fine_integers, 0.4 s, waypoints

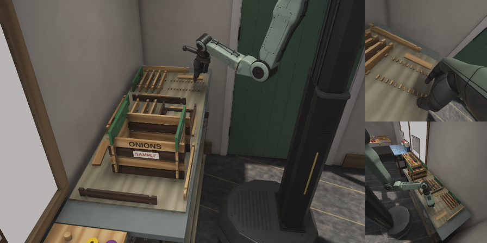R 471 -331 107, 17 15 -97, -12 -98 -17, 28, tips 20 23 149, 19 89 149, 8 52 89, -13 48 79. Base. Camera 346 1273 948, 10 -81 -58, -99 -12 -1
47129,-33104,10680,-29660,2066,-2436,2780,1967,2349,14921,1930,8866,14946,808,5212,8918,-1302,4816,7941,0,0,0

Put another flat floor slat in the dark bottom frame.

51548,-47910,6402,-31290,423,-2220,2739,1955,2380,14916,1918,8820,14940,750,5257,8894,-1303,4843,7868,-1,0,-1
